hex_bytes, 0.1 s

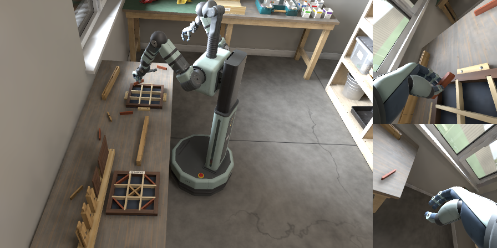R 68 1071 2055, 0 100 0, -87 0 49, 16, tips 13 25 104, 20 53 105, 5 54 105, -8 34 55. L -255 1200 1656, -3 100 3, 64 4 -77, 3, tips 13 -32 104, 20 -48 105, 5 -48 105, -8 -36 46. Base. Camera 1277, 5 69 72, 100 -7 0

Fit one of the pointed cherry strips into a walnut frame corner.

800800800800800800CC28008008008008008008008008008008008007B880184C7FC8027A1FFF800800800800800800800800800800800800800800800
